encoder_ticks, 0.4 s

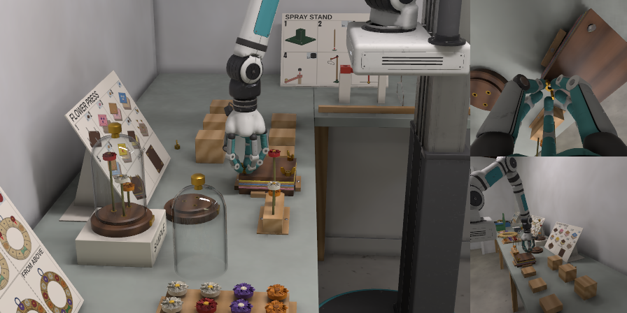R joints -37 47 113 0 20 -119, 430 280 77, 0 0 -100, -91 41 0, 23, tips 0 -19 146, 18 -6 146, 11 15 147, -11 16 147, -18 -6 146. Torso joints 864. Base. Camera 293 1940 730, 9 -93 -35, -100 -9 -1
1627,2579,3333,2048,2278,696,23,0,-19,146,18,-6,146,11,15,147,-11,16,147,-18,-6,146,864,0,0,2048

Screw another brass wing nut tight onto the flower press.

1632,2580,3329,2042,2277,1247,23,0,-19,146,18,-6,147,12,15,147,-10,16,147,-18,-6,146,864,0,0,2048
